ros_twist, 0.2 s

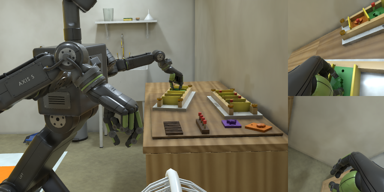R 369 -454 187, 0 0 -100, 100 9 0, 14, tips 15 32 124, 24 61 126, 7 62 125, -10 40 66, -21 39 60. L 278 730 80, 1 -2 -100, -77 -64 0, 12, tips 15 -27 124, 15 -64 125, 7 -45 63, -10 -43 56, -22 -42 51. Base. Camera 624 -1144 445, -27 94 -21, 96 27 -3

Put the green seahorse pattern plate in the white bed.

right_twist: {linear: {x: 0.000, y: 0.000, z: 0.000}, angular: {x: 0.00, y: 0.00, z: 0.00}}
right_gripper: {position: 0.014}
right_thumb: {thumb_x: 0.000, thumb_y: 0.000, thumb_z: 0.000}
right_index: {index_x: 0.000, index_y: 0.000, index_z: 0.000}
right_middle: {middle_x: 0.000, middle_y: 0.000, middle_z: 0.000}
right_ring: {ring_x: 0.000, ring_y: 0.000, ring_z: 0.000}
right_little: {little_x: 0.000, little_y: 0.000, little_z: 0.000}
left_twist: {linear: {x: 0.000, y: -0.001, z: -0.076}, angular: {x: 0.04, y: 0.00, z: 0.05}}
left_gripper: {position: 0.000}
left_thumb: {thumb_x: 0.000, thumb_y: 0.000, thumb_z: 0.000}
left_index: {index_x: 0.000, index_y: 0.000, index_z: 0.000}
left_middle: {middle_x: 0.000, middle_y: 0.000, middle_z: 0.000}
left_ring: {ring_x: 0.000, ring_y: 0.000, ring_z: 0.000}
left_little: {little_x: 0.000, little_y: 0.000, little_z: 0.000}
cmd_vel: {linear: {x: 0.000, y: 0.000}, angular: {z: 0.00}}
